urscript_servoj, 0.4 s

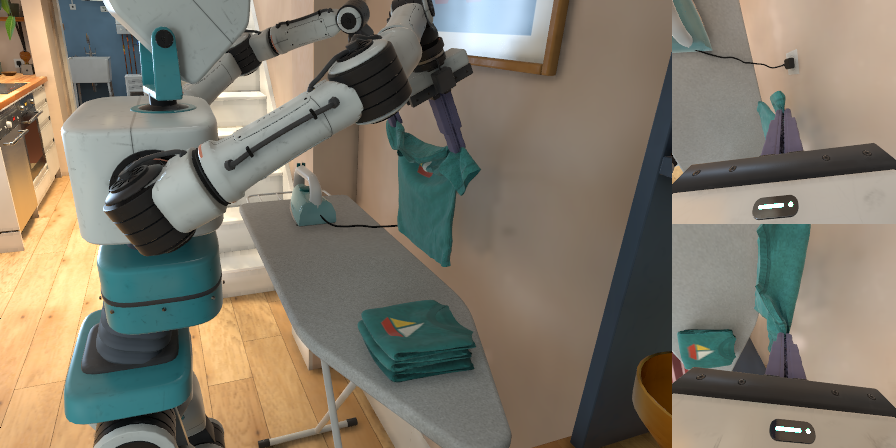R joints 120 9 -92 65 -86 89 -36, 599 -29 1219, 45 1 -89, 89 3 45, 2. L joints 126 40 -101 82 97 -86 -48, 594 248 1216, 45 1 -89, 89 2 45, 3. Torso joints 389. Base. Camera 85 -860 1434, 29 88 -38, 95 -30 2
servoj([2.0894, 0.1554, -1.6023, 1.1304, -1.5051, 1.5609, -0.6218]) # right
rq_move(251) # right
servoj([2.1957, 0.7016, -1.7644, 1.4294, 1.6956, -1.5017, -0.8417]) # left
rq_move(249) # left
set_torso([0.389])
set_base([0.000, 0.000, 0.0000])

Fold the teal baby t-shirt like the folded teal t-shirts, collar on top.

servoj([2.0398, 0.1168, -1.6293, 1.0399, -1.5475, 1.5038, -0.6712]) # right
rq_move(255) # right
servoj([2.1282, 0.6666, -1.7698, 1.3587, 1.6500, -1.4358, -0.8707]) # left
rq_move(253) # left
set_base([0.000, 0.000, -0.0004])
